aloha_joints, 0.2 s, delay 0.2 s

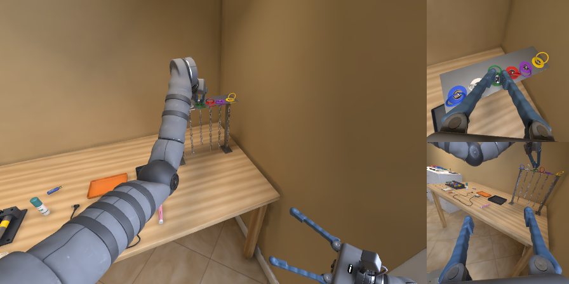R joints -21 38 0 133 112 -50 113, 381 -121 219, 45 88 -12, 86 -39 33, 124. L joints 66 -4 4 65 144 96 -29, 850 233 385, 76 3 -64, 4 -100 0, 11. Camera 106 17 702, 79 16 -59, 20 -98 0
[1.149, -0.072, 0.069, 1.129, 2.508, 1.682, -0.509, 0.09, -0.374, 0.660, 0.003, 2.326, 1.954, -0.868, 1.978, 1.00]

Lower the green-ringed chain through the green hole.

[1.147, -0.074, 0.069, 1.128, 2.508, 1.680, -0.507, 0.00, -0.374, 0.660, 0.003, 2.326, 1.954, -0.867, 1.978, 1.00]
